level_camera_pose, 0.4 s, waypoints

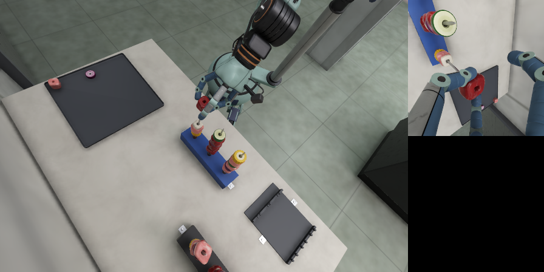R 85 447 299, -43 83 -36, -89 -45 4, 57, tips 0 -7 147, 50 29 147, -38 23 147. Base. Camera 743, 15 90 42, 99 -16 0
R521612325457583464411455504057t500500500i500500500m500500500 B500500500

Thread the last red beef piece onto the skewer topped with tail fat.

R521628325457583464411455503042t500504498m508494498
